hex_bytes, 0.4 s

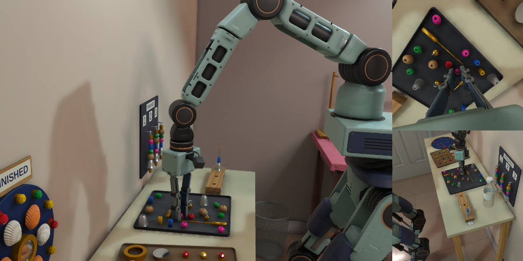R -28 472 976, 0 100 0, -63 0 -78, 17. Base. Camera 499, 1 24 97, 100 -4 0

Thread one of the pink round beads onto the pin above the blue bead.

7FB7EA77A800800800FF7800800800
